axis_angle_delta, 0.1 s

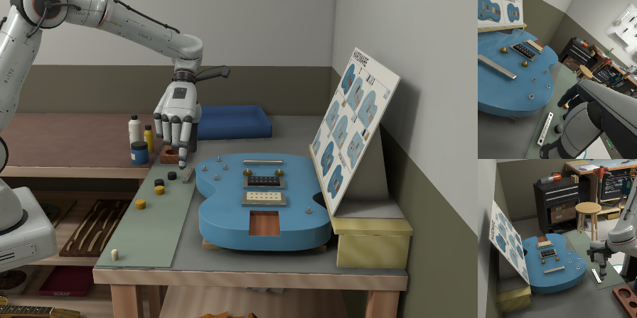R 561 -53 69, 1 0 -100, -66 -75 0, 70, tips 21 4 177, 21 129 178, 9 62 106, -14 57 94, -30 55 84. Base. Camera -5 -1145 512, 52 78 -35, 83 -56 0

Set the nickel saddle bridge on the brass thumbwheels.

position: 0.0 0.0 -0.4; rotation: -0.39 0.57 -0.72 0.3; gripper: 7.0; thumb: 0.0 0.0 0.0; index: 0.0 0.0 0.0; middle: 0.0 0.0 -0.1; ring: 0.0 0.0 0.0; little: 0.0 0.0 0.0
base: 0.0 0.0 0.0
